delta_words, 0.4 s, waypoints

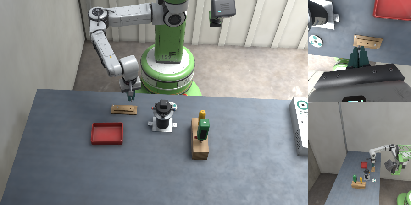R -90 1367 1116, 0 100 0, -96 0 -28, 8. Base. Camera 2344, 1 78 62, 100 -2 0

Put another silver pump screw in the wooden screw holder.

R left 35 down 42 away 15 cw 16 close 8 B500500500
